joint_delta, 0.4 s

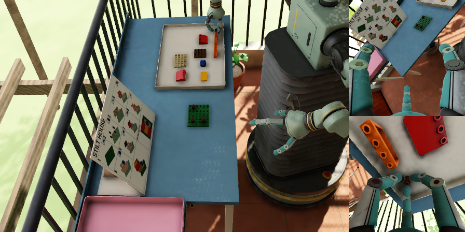R joints 61 95 -88 107 -117 75 -112, 290 -552 27, 0 0 -100, 26 -97 0, 26, tips 0 -21 147, 18 10 147, -18 10 147. L joints -10 67 42 128 -108 94 -132, 386 365 279, 57 -51 -64, -68 -73 -2, 142, tips 0 82 147, 71 -41 147, -71 -41 147. Torso joints 303. Base. Camera 805 1111 1332, -9 -65 -76, -97 23 -9

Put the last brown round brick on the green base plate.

R500500500500500499500489t500506500i495497500m505498500 B500500500
